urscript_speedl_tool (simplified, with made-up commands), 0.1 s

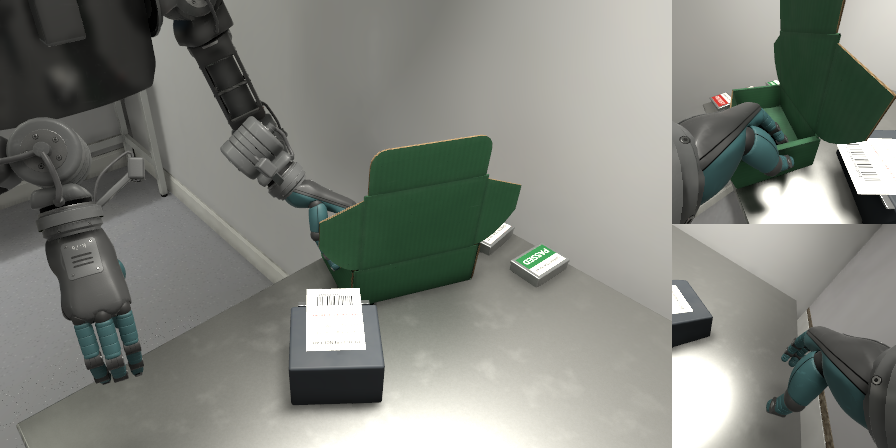R -243 494 434, 0 100 0, 44 0 -90, 65, tips 15 7 125, 21 87 126, 4 87 125, -12 87 122. L 11 569 667, 18 83 -53, -95 0 -32, 5, tips 15 -35 124, 20 -56 125, 4 -55 125, -12 -55 121. Camera 630, 0 60 80, 100 0 0

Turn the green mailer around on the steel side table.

right: speedl(in_tool([0.000, 0.000, 0.000, 0.00, 0.00, 0.00]), a=5)
right: rq_move(83)
right: set_thumb([0.000, 0.000, 0.000])
right: set_index([0.000, 0.000, 0.000])
right: set_middle([0.000, 0.000, 0.000])
right: set_ring([0.000, 0.000, 0.000])
left: speedl(in_tool([0.032, -0.004, 0.024, 0.38, 0.01, -0.58]), a=5)
left: rq_move(255)
left: set_thumb([0.000, 0.000, 0.000])
left: set_index([0.000, 0.000, 0.000])
left: set_middle([0.000, 0.000, 0.000])
left: set_ring([0.000, 0.000, 0.000])
